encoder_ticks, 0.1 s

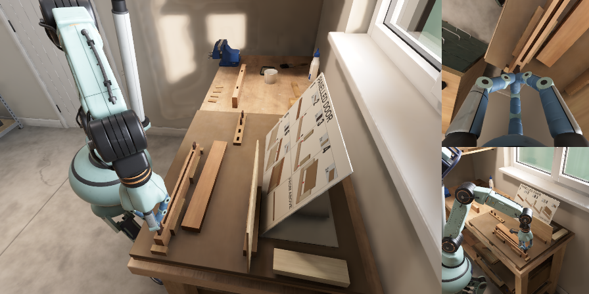R joints 29 8 99 6 64 -50, 390 -205 138, 0 1 -100, 94 34 1, 0, tips 0 -8 145, 6 3 145, -7 4 145. Torso joints 199. Base. Camera 706 -391 628, -41 64 -65, 86 50 -5
2373,2140,3176,2116,2773,1474,0,0,-8,145,6,3,145,-7,4,145,199,0,0,2048

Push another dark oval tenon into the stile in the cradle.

2372,2147,3185,2116,2756,1478,5,0,-10,147,9,5,146,-9,5,146,199,0,0,2048
